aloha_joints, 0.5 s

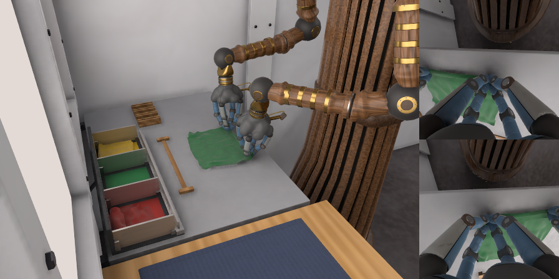R joints -21 -26 14 112 18 -86 -38, 347 -197 25, 0 21 -98, 71 69 15, 0, tips 0 -10 180, 9 0 180, -1 10 182, -13 3 180. L joints -76 -21 28 108 18 -79 4, 345 2 25, 1 -21 -98, -71 69 -15, 0, tips 0 9 181, 9 -1 182, -1 -10 181, -13 -5 181. Torso joints 604. Base. Camera 867 998 794, -29 -79 -54, -94 35 -2
[-1.333, -0.370, 0.496, 1.877, 0.309, -1.383, 0.067, 0.00, 0.000, 0.009, 0.181, 0.009, -0.001, 0.182, -0.001, -0.010, 0.181, -0.013, -0.005, 0.181, -0.360, -0.446, 0.247, 1.963, 0.313, -1.498, -0.663, 0.00, 0.000, -0.010, 0.180, 0.009, 0.000, 0.180, -0.001, 0.010, 0.182, -0.013, 0.003, 0.180, 0.604, 0.000, 0.000, 0.000]

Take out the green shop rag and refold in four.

[-1.334, -0.370, 0.496, 1.874, 0.307, -1.383, 0.067, 0.00, 0.000, 0.017, 0.179, 0.016, 0.000, 0.179, 0.000, -0.016, 0.177, -0.017, -0.001, 0.177, -0.360, -0.444, 0.250, 1.958, 0.314, -1.496, -0.668, 0.00, 0.000, -0.015, 0.177, 0.016, 0.000, 0.177, 0.000, 0.015, 0.178, -0.018, 0.000, 0.176, 0.604, 0.000, 0.000, 0.000]
